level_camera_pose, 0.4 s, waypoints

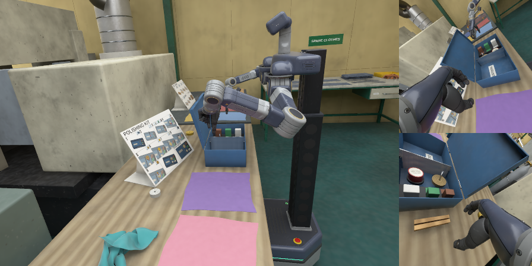R 129 461 1584, 0 100 0, -77 0 -64, 79, tips 15 0 125, 24 93 126, 6 94 125, -10 40 66, -21 39 60. L 31 334 940, -3 98 18, 16 18 -97, 36, tips 15 -21 124, 24 -72 125, 6 -72 126, -10 -40 66, -22 -39 59. Base. Camera 603, -3 35 94, 100 8 0
R532615646500600500423500436079t500500500i500500500m500500500r500500500l500500500 L508583485497598518516518403036t500500500i500500500m500500500r500500500l500500500 B500500500

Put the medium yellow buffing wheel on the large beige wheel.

R496626654500600500416500446079 L508584485497598518516518403036m500501500l500500499
